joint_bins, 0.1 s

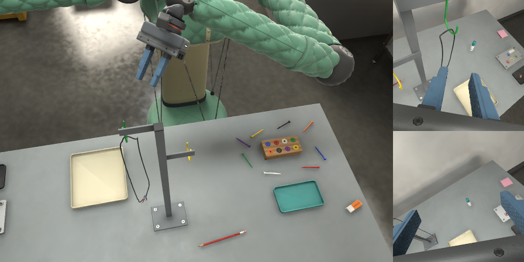R joints 24 87 37 122 -101 98 45, 499 -615 716, 83 -19 -52, -31 -94 -14, 110. L joints 92 11 -59 111 -120 88 51, 663 -236 568, 57 -53 -63, -67 -74 0, 30. Torso joints 697. Camera 1211 -247 1210, -51 13 -85, 20 98 3

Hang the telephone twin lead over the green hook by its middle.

done
